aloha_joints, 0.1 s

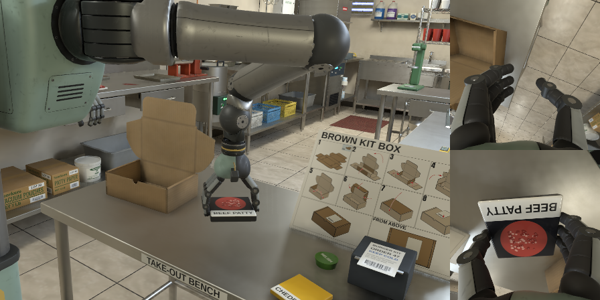R joints 92 60 -118 122 -66 -13 22, 397 -293 98, 1 1 -100, -60 80 0, 110, tips 0 -68 145, 23 61 146, 0 60 146, -23 60 146. L joints 110 65 -117 112 -68 11 57, 478 312 216, 3 -20 -98, -16 96 -21, 38, tips 0 29 145, 23 -27 146, 0 -27 147, -23 -27 147. Torso joints 816. Base. Camera -449 -743 546, 83 47 -30, 50 -86 5
[1.915, 1.133, -2.046, 1.962, -1.193, 0.188, 0.993, 0.30, 0.000, 0.029, 0.145, 0.023, -0.027, 0.146, 0.000, -0.027, 0.147, -0.023, -0.027, 0.147, 1.601, 1.042, -2.054, 2.125, -1.158, -0.225, 0.390, 0.88, 0.000, -0.068, 0.145, 0.023, 0.061, 0.146, 0.000, 0.060, 0.146, -0.023, 0.060, 0.146, 0.816, 0.000, 0.000, 0.000]

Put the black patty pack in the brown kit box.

[1.912, 1.130, -2.047, 1.956, -1.190, 0.189, 0.990, 0.30, 0.000, 0.028, 0.144, 0.023, -0.028, 0.146, 0.000, -0.027, 0.146, -0.023, -0.027, 0.147, 1.649, 0.941, -2.026, 2.145, -1.210, -0.173, 0.575, 0.76, 0.000, -0.053, 0.148, 0.023, 0.052, 0.147, 0.000, 0.052, 0.147, -0.023, 0.051, 0.147, 0.817, 0.000, 0.000, 0.000]
